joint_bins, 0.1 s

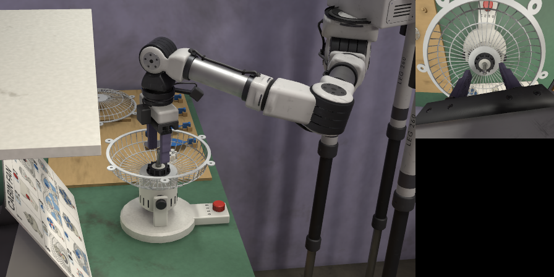R joints -49 91 80 99 -93 -100 133, 752 -3 191, -1 0 -100, 7 100 0, 60. Torso joints 658. Base. Camera 1358 1205 930, -46 -76 -46, -87 50 4

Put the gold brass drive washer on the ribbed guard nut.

128 134 127 127 122 128 127 140 129 128 128 128
